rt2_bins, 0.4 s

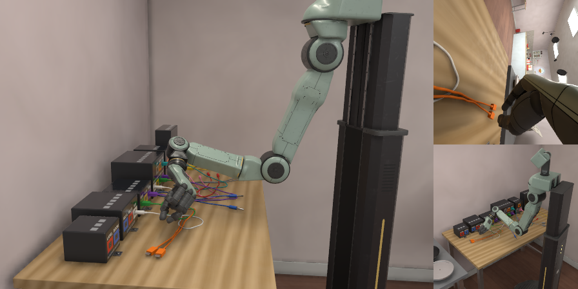R 594 101 79, 57 45 -68, -59 81 4, 2, tips 20 40 147, 22 69 148, 8 52 88, -13 49 79. Base. Camera 646 1164 525, -18 -96 -20, -98 18 1

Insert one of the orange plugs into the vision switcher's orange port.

0 133 164 120 137 114 184 232 128 129 127 128 129 128 128 128 128 128 128 128 128 128 128
